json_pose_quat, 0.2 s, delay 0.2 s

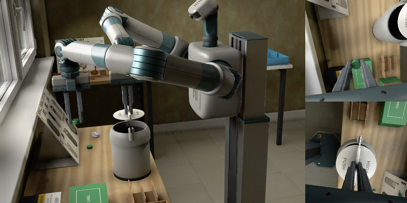R 434 136 276, 0 0 -100, 100 -3 0, 8. L 640 243 299, 0 0 -100, -100 -2 0, 27. Base. Camera 570 1637 804, -15 -94 -31, -99 17 -4
{"right": {"position": [0.434, 0.136, 0.276], "rotation": [0.001, -0.717, -0.697, 0.001], "gripper": 0.008}, "left": {"position": [0.640, 0.243, 0.299], "rotation": [0.001, 0.716, -0.699, -0.001], "gripper": 0.027}, "base": [0.000, 0.000, 0.000]}

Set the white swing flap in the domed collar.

{"right": {"position": [0.435, 0.133, 0.276], "gripper": 0.000}, "left": {"position": [0.640, 0.241, 0.298], "gripper": 0.000}}
